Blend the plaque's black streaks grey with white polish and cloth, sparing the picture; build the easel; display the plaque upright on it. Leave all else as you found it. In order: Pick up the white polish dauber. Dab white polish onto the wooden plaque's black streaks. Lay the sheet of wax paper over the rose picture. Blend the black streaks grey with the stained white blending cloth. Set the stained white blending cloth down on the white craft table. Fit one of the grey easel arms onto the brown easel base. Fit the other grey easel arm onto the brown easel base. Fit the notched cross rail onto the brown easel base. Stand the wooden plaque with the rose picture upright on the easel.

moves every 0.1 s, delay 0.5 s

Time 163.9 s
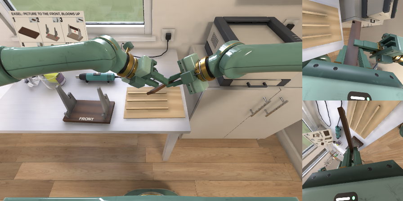C553 R516589336432568528541566437008e615528290 L512585332573566516568432473034e404545298 E500554

hold
L492493498
L480483496
R499498499498502498500 L469479495502500501500
R499497499494507494500 L464484496504499503500
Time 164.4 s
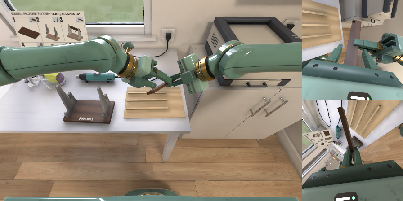C553 R516589336432568528541566437008e615528290 L512585332573566516568432473061e404545298 E500554

R500496500491511491500 L461494499508498506500
R501496500490513489500 L458504502511497509500
R501495500490513489500 L456511504512496511500
R500495500490513489500 L455513505513496512500
R500495500490512489500 L455513505514496512500
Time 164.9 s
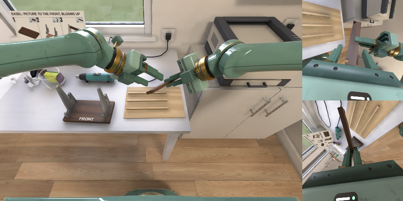C553 R516588336434570528540564435008e615528290 L503579331572567518569433472061e398542295 E500554

R501495499490512489500 L455512505514495512500
R500495499492510492500 L455512504514495511500
R500497499496505496500 L455512504514496512500
L456512504513496512500
L456511505513495512500
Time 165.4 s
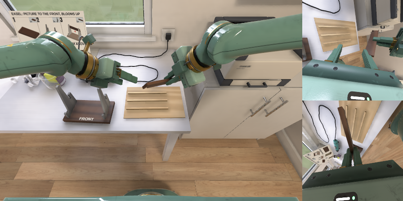C553 R516586336455585527533543416008e605516295 L480583332558573537581453464061e384540283 E500554

L456511504514495511500
L455511504514495511500
L465508502511497509500
L483503501
L496500500501499502500
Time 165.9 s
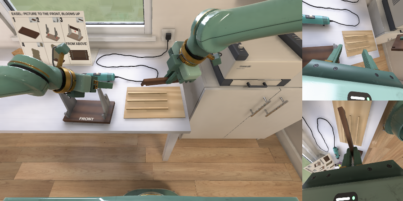C553 R517585336466591523527533409008e598509297 L457589335539571558591481463061e374542268 E500554

hold
L500500500
B500501500
B500506500
B500513500
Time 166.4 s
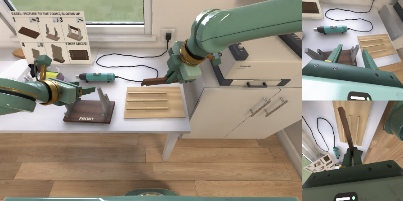C553 R517585336466591523527533409008e598510297 L441593336526564572594500466061e369543256 E500554

B500521500
B500528500
B500534499
B500540499
B500546499
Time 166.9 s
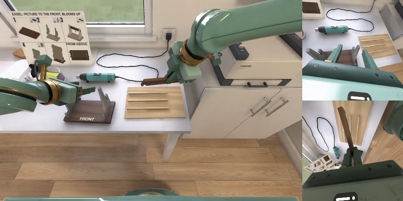C553 R516585336466591523527533409008e598510297 L440593336525565572594501467061e369543256 E500554

B500550499
B500553499
B500556499
B500558499
B500559499
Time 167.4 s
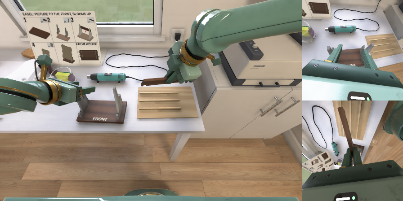C553 R516585336466591523527533409008e600510297 L440593336525565572594501467061e371543256 E500554

B500559499
B500558499
B500555499
B500552500
B500548500
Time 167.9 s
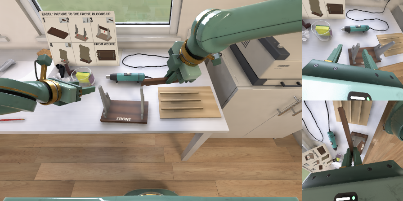C553 R516585336466591523527533409008e601510297 L440593336525565572594500467061e372543256 E500554

B500544499
B500539499
B500532500
B500525500
B500518500
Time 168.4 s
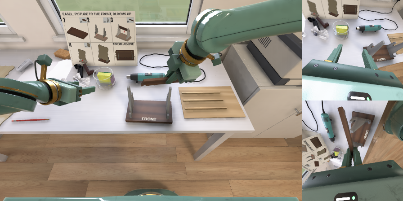C553 R517585336466591523527533409008e601510297 L441593336525565572594500467061e371543256 E500554

B500511499
hold
hold
hold
hold
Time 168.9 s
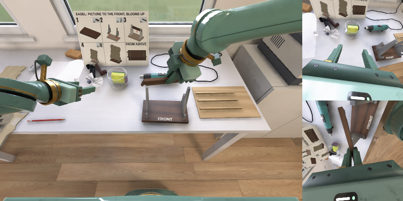C553 R517585336466591523527533409008e599510297 L441593336525565572594500467061e370543256 E500554

hold
R501499503497504496500
R502500506493508493500
R502501509492510492500
R502502510492510492500
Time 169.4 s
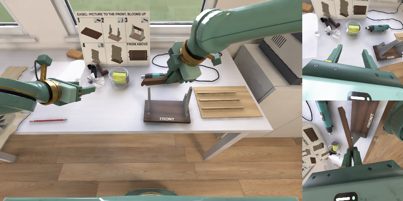C553 R516585336466591523527533409008e598510297 L440593336525565572594500467061e369543256 E500554

R504503513492510491500
R504505516491511490500
R504508519491511490500
R504510520492511491500
R504514516493509492500e478518511
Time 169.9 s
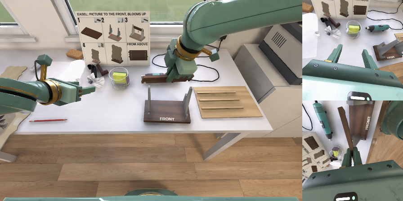C553 R517585339477596517519522404008e592507299 L441593336525565572594500467061e369543256 E500554

R503520511495507494500e483523510
R502527505497504497500e490520507
R501531500e495518505
R500534495
R500532495
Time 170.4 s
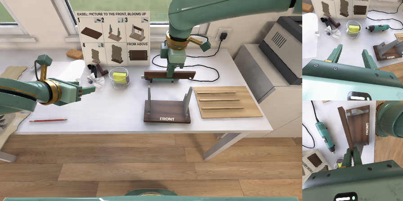C553 R519589348495600504502504400008e578509304 L441593336525565572594500467061e369543256 E500554

R500532494
R500527494
R500516496
hold
hold
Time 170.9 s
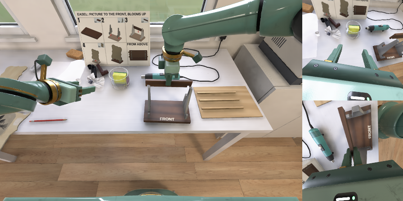C553 R520605349500600500498500400008e572520308 L440593336525565572594500467061e369543256 E500554

R500499499500500499500
hold
hold
hold
hold
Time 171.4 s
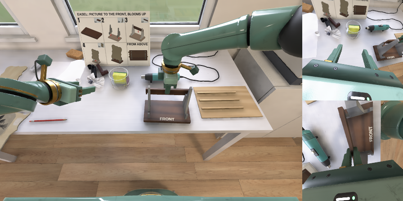C553 R520615348500600500498500400008e572527309 L440593336525565572594500467061e369543256 E500554

R502501497
R504502495500501501500
R504502496
R502501498
R500502498
R500502499
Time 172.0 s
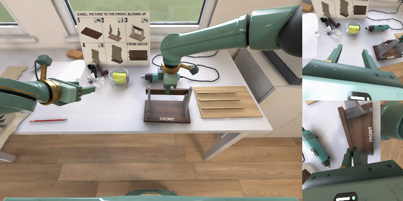C553 R520615347500600500498500400008e572526309 L440593336525565572594500467061e369543256 E500554

R500503499
R500504499
R500505499
R500505500
R500503500
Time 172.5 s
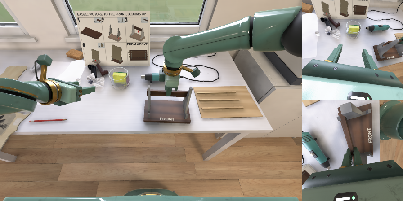C553 R521616346500600500497500400008e573526309 L440593336525565572594500467061e369543256 E500554

hold
hold
hold
hold
hold
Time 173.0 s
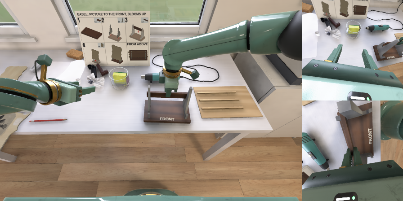C553 R521618346500600500497500400008e573528309 L440593336525565572594500467061e369543256 E500554

hold
hold
R500502500
R500505499499500500500
R500507499
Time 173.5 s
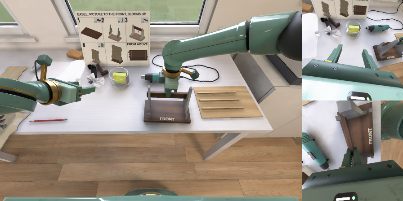C553 R521618346500600500497500400008e573528309 L440593336525565572594500467061e369543256 E500554

R500507500
R500507500
R500507499e496502501
R500507499
R499507500
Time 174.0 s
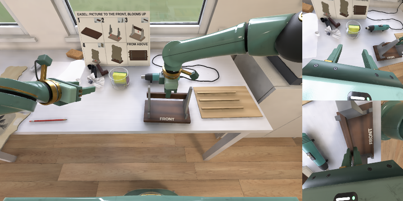C553 R521620346500600499497499400008e573529309 L440593336525565572594500467061e369543256 E500554

R500504500
hold
hold
R500499500500500500528
hold
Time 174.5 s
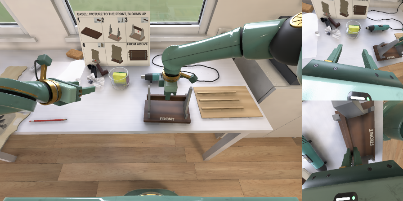C553 R521624346500600499497499400008e571531309 L440593336525565572594500467061e369543256 E500554

R499499500
R499497499
R500487499
R501475500
R500466500
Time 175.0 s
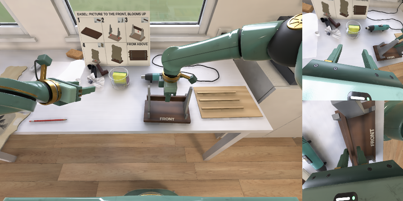C553 R521624346500600499497499400036e571532309 L440593336525565572594500467061e369543256 E500554

R500463500
R501459500e503473496
R502458500
R506463498501497498500
R512471497503493497500
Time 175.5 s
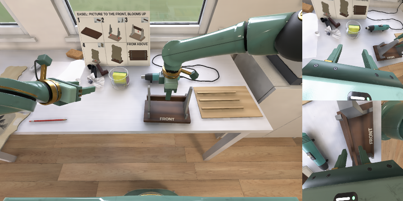C553 R521618346500600499497499400036e572529309 L440593336525565572594500467061e369543256 E500554

R519480495505489496500
R525487494506486494500
R529493493507484493500
R530496493507483493500
R529498492507483493500
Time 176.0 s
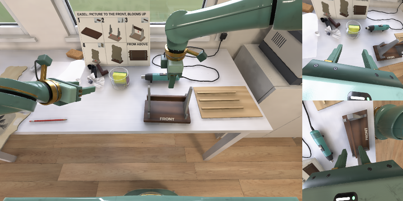C553 R522598346501600501500501400036e575516307 L440593336525565572594500467061e369543256 E500554

R529499492507483493500e522494489
R529498493507484493500e521493488
R528498493507484493500e525498487
R528498493507484493500e532508486
R528499493508484493500e533512485
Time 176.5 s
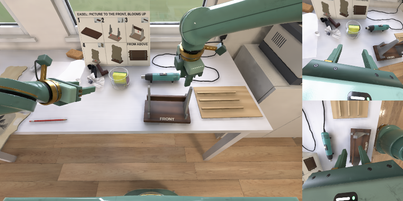C553 R536593343510598515527512404036e587509302 L440593336525565572594500467061e369543256 E500554

R528499493508484493500
R527498493507483493500e533512480
R527498493507483493500e536520477
R527498493508484494500
R527498493508484494500
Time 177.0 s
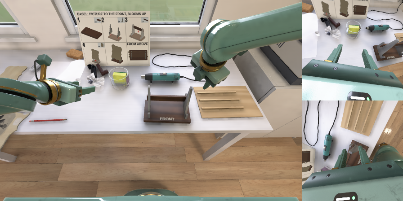C553 R551591339514594531556518419036e601508295 L440593336525565572594500467061e369543256 E500554

R527497493507484493500e532523467 Le500500500
R526498493507484493500
R527499493508484493500
R526498493508484494500
R525497493508483494500
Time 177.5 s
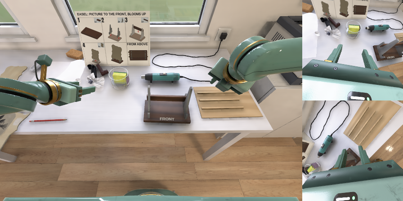C553 R566591336513586549579520443036e619516284 L440593336525565572594500467061e369543256 E500554

R526497493508483493500
R526498492508484493500
R526498492508484494500
R526497493508483494500
R526497493508483493500
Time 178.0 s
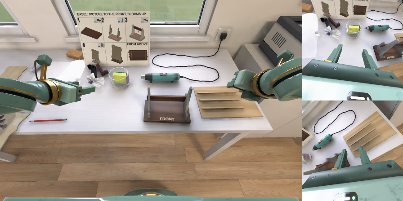C553 R580590333506578563595515471036e634527264 L440593336525565572594500467061e369543256 E500554

R524498493507485493500
R515499495505490496500
hold
hold
hold
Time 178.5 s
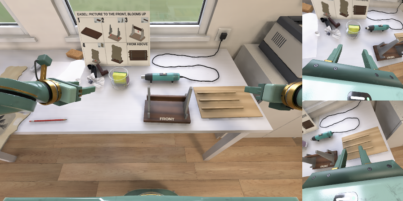C553 R593589329494568573600505503036e641538236 L440593336525565572594500467061e369543256 E500554

hold
R500499499
B500502500
B500505500
B499511500
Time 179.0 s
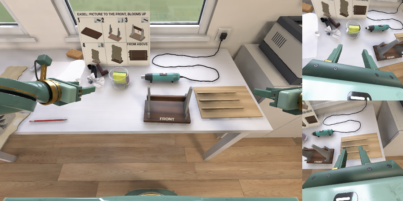C553 R599588327489564576599500515036e641541224 L440593336525565572594500467061e369543256 E500554

B499517500
B499523501
B498528501
B498534501
B498539501
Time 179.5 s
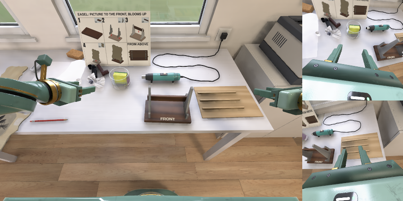C553 R599588327489564576599500515036e640541224 L440593336525565572594501467061e368543256 E500554

B498543501
B497547501
B497551501
B497554501
B497557501
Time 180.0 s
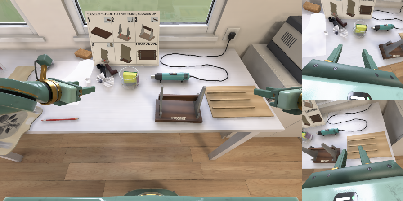C553 R599588327489564576599500515036e642541224 L440593336525565572594501467061e370543256 E500554

B496559501
B496560501
B497561502
B497561502
B496560501
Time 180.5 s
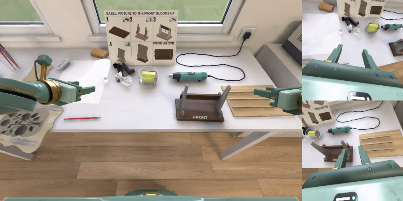C553 R599588327489564576599500515036e644541224 L440593336525565572594500467061e372543256 E500554

B496559501
B497558501
B497555501
B497552501
B497549501
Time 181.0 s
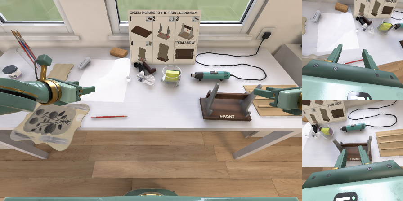C553 R599588327489564576599500515036e644541224 L440593336525565572594500467061e372543256 E500554

B497545501
B498541501
B498536501
B498531501
B499526501
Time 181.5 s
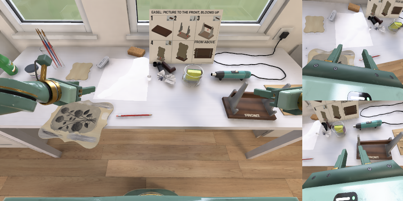C553 R599588327489564576599500515036e644541224 L441593336525565572594500467061e371543256 E500554

B499520500
B499514500
B499508500
hold
hold
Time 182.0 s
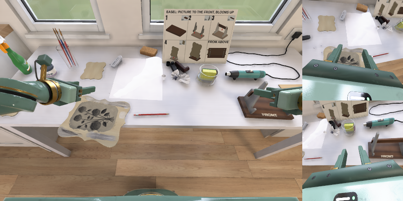C553 R599588327489564576599500515036e642541224 L441593336525565572594500467061e370543256 E500554

hold
hold
hold
L493505493498499493500
L486511487496499486500
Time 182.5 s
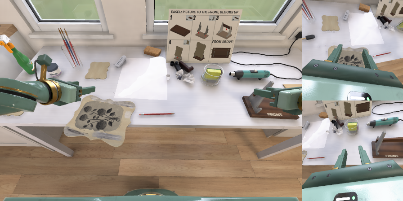C553 R599588327489564576599500515036e641541224 L441593336525565572594500467061e369543256 E500554

L481514483495499483500
L481513483496499482497
L482513483496499482500
L483512483495499483500
L487510486496499487500
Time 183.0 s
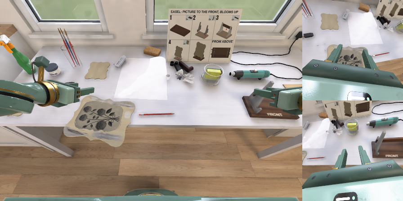C553 R599588327489564576599500515036e641541224 L439595334529564571594494468061e368543254 E500554

L490507490497499490500
L493507491497500491500
L493505492498500492500
L493503496499499495500
hold
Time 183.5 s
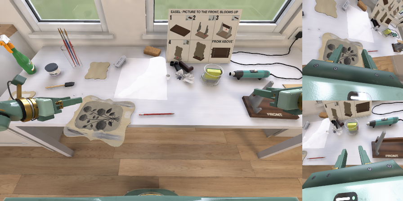C553 R599588327489564576599500515036e641541224 L429601326546558567588462471058e364539238 E500554

hold
hold
Le499499501
hold
Le499499500
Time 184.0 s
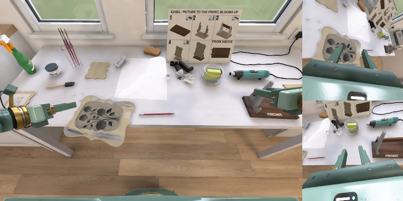C553 R599588327489564576599500515036e641541224 L426604322552554566583451475058e364537234 E500554

Le499500500
Le499500499
Le499500499
L497500500500499499500
L491501498500498496500
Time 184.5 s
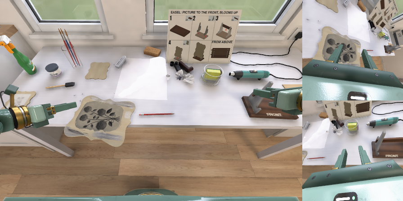C553 R599589328489564576599500515036e641541224 L426605323552554566583451474058e364538234 E500554

Re500502500 L491504493499499492500
L492507490497501490500
Re500505499 L490509489496503487497e501479518
L485514485494504483500e500502497
Re501509501 L480527478492504479500e499517493
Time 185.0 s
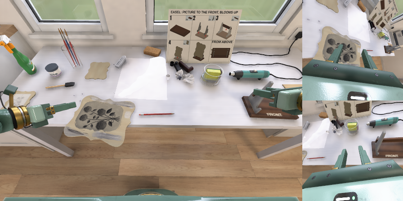C553 R599589328489564576599500515036e641541224 L425605323552554566583450475058e364538234 E500554

L477531471489504475500e499521488
Re502498502 L478521471490503476500e499514491
L480513477494500481500e499506502
L482511483496499483497e500504511
L482511485495498483500
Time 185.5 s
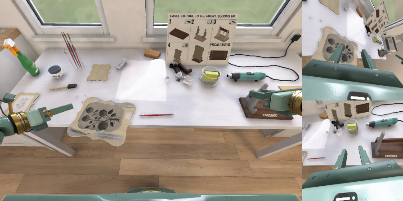C553 R599594329489564576599500514036e640546226 L420610323556545569576439478055e364538235 E500554

L481512485495498483500e502508517
Re500496501 L480511484496498482500e503511518
L481512484496499482500e504518516
L481513485495499482500e505526510
L483516486495499482500e512556455
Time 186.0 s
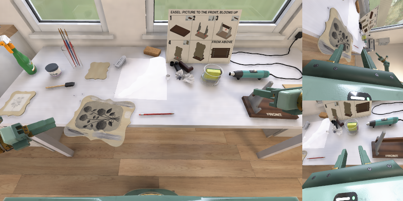C553 R599589327489564576599500515036e641542224 L409615308572529563546412487052e364540232 E500554

L486521487496498484497e515563451
L483528487495496485500
L475535486494493487500
L475544487
L488552495495492495500
